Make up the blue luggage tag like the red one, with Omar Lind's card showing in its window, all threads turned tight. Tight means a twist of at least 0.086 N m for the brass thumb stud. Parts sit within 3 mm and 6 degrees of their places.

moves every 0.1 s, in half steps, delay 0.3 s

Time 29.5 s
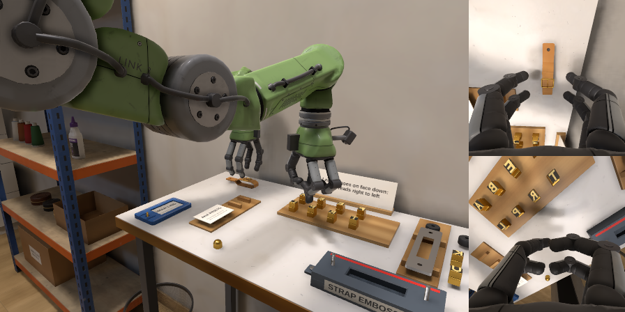C515 R541563395499600500528500404000t500501647i518511609m482511608r482489609e486507341 L508571468499600500560501580059t518538647i518463647m482463647r482538647e445511424

R548498467501474499500
R532500479499482499500
R513500491 L497500500
hold
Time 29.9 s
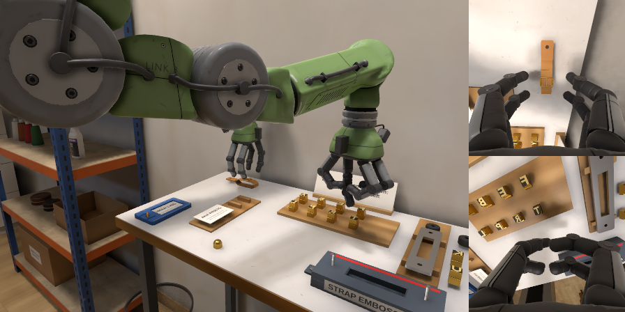C515 R558562386499600500555501417000t500501647i518511609m482511608r482489609e495504343 L509572468500600500560500580059t518538647i518462647m482462647r482538647e445511424

hold
hold
R499498499
hold
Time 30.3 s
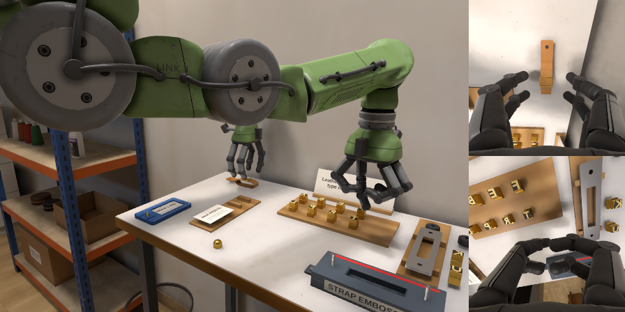C515 R563562384499600500562500421000t500501647i518511609m482511608r482489609e497503343 L509572468500600500560500580059t518538647i518462647m482463647r482538647e445511424

L497500500
R497498500 L496500501
hold
hold
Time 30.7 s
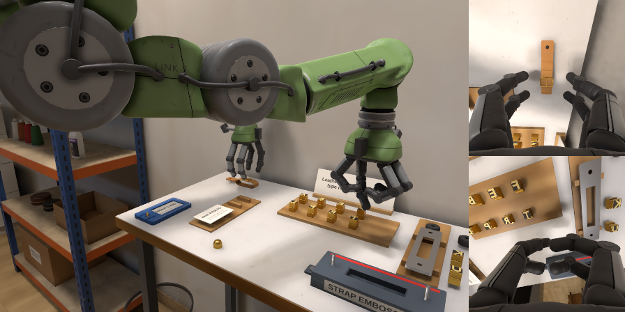C515 R563562384500600500562500421000t500501647i518511609m482511608r482489609e497503343 L509572468500600500560500580059t518538647i518462647m482463647r482538647e445511424

hold
L497508500t500494500i500506500m500506500r500494500
L497518497500500497500t500489500i500511500m500511500r500489500
L497526497t500488500i500512500m500512500r500488500
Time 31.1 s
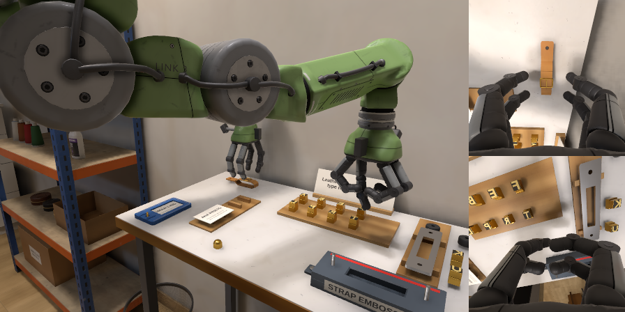C515 R563562384500600500561500421000t500501647i518511609m482511608r482489609e497503343 L508572468500600500560500580059t518538647i518462647m482463647r482538647e445511424

L497528497t500488500i500512500m500512500r500488500
L496526498t500488500i500512500m500512500r500488500
L499520499
L497510500t500496498i500506498m500506498r500494498
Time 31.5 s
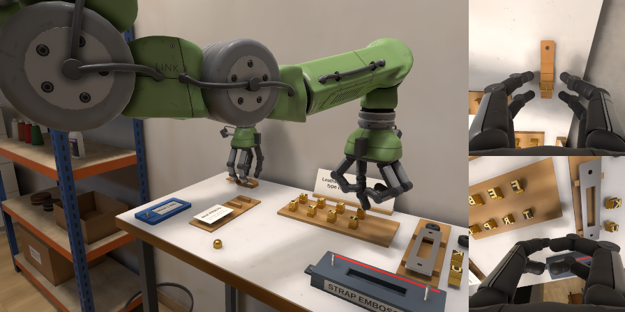C515 R563562384500600500561500421000t500501647i518511609m482511608r482489609e497503343 L508576468501600500560500580037t518526647i518473647m482473647r482527647e444513423

Lt500498500i500502500m500502500r500498500
L497498500i500501500m500501500r500499500
Lt500495499i500507498m500507498r500493498
Lt500499500i500501500m500501500r500499500
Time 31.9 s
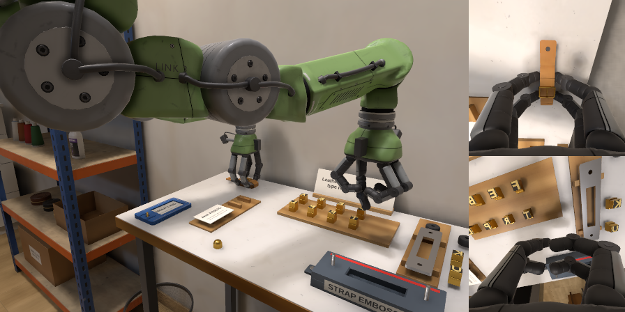C515 R563562384500600500561500421000t500501647i518511609m482511608r482489609e497503343 L508580468501600500560500580017t518516646i518483646m482483646r482517646e444514423

Lt500498500i500502500m500502500r500498500
Lt500495498i500507498m500506498r500494498
Lt500490496i500514494m500514494r500486494
Lt500490496i500514494m500514494
